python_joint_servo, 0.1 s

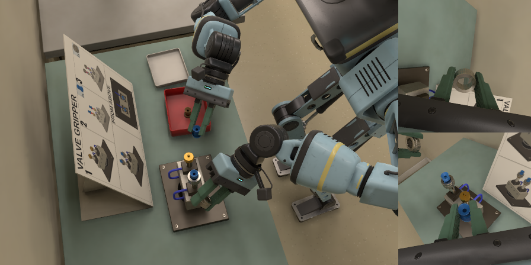R joints 94 -2 -56 99 -144 78 28, 541 166 195, 52 62 -58, 76 -65 0, 18. L joints -20 114 55 120 -127 64 149, 591 370 221, 77 18 -61, 64 -16 75, 32. Torso joints 354. Base. Camera 728 820 1284, -15 -50 -85, -95 30 -1
right.servo_j([1.637, -0.031, -0.972, 1.727, -2.519, 1.353, 0.486])
right.gripper.move(0.018)
left.servo_j([-0.342, 1.997, 0.956, 2.094, -2.208, 1.118, 2.608])
left.gripper.move(0.032)
torso.move(0.354)
base.move(0.000, 0.000, 0.000)

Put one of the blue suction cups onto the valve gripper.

right.servo_j([1.639, -0.037, -0.974, 1.712, -2.520, 1.345, 0.483])
right.gripper.move(0.000)
left.gripper.move(0.000)
